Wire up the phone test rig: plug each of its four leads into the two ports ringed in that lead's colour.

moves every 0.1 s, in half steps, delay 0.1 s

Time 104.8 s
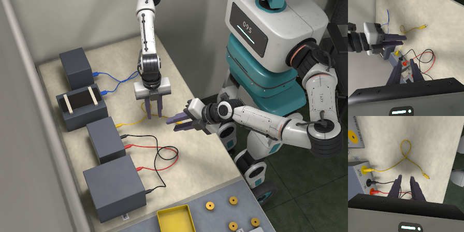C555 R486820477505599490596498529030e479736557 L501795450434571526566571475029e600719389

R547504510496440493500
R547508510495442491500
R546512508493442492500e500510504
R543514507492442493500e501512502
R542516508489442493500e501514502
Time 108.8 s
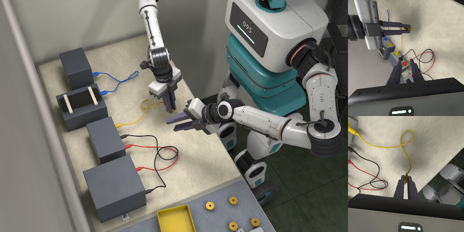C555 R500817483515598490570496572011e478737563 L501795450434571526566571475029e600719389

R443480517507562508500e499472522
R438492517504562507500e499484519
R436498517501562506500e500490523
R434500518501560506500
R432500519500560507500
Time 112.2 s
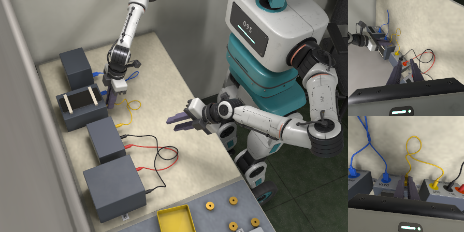C555 R438827494476596489542500409011e478740569 L502795450434571526566571475029e600719389

hold
hold
R493498500499500503500
R504500502
R506500503500500500500
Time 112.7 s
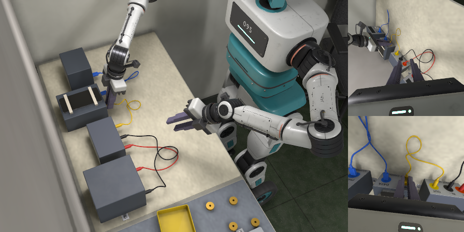C555 R438827494477597489542500409011e478740569 L501795450434571526566571475029e600719389

hold
hold
R500498500500500500500
hold
hold
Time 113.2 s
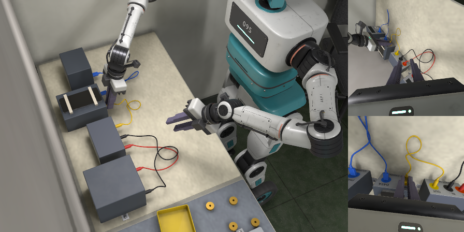C555 R438827494476597489542500409011e478740569 L501795450434571526566571475029e600719389

hold
R500500500
hold
hold
hold
R500500500500500500515
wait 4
R509486504
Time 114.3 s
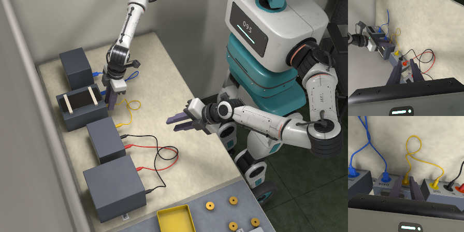C555 R438827493476597489542500409026e478741569 L501795450434571526566571475029e600719389

R523464512502500499524
R535442517
R541426518
R538432517
R529450513
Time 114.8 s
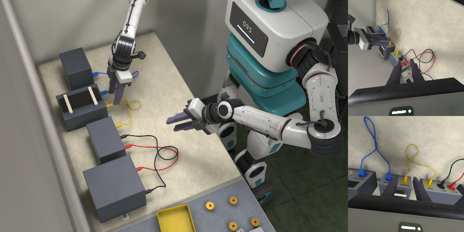C555 R445815497476597489542500409050e478735576 L501795450434571526566571475029e600719389

R516472507e502480511
R505488501
R503500501500500500500
hold
hold
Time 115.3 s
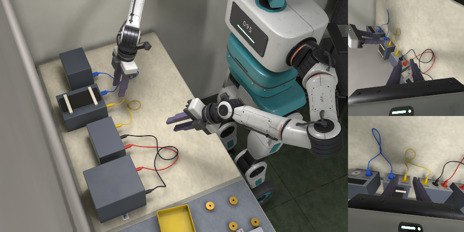C555 R449808498476597489542500409050e478731579 L501795450434571526566571475029e600719389

hold
hold
hold
hold
hold
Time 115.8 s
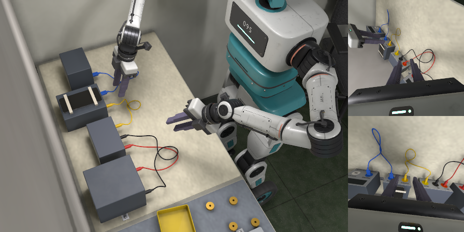C555 R449808499476597489542500409050e478731579 L501795450434571526566571475029e600719389

hold
hold
hold
hold
hold
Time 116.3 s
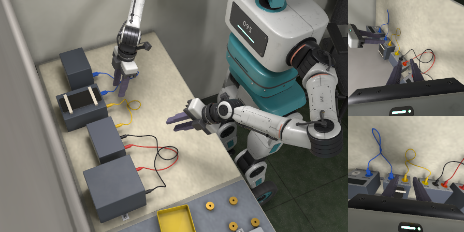C555 R449808499476597489542500409050e478731579 L501795450434571526566571475029e600719389

done
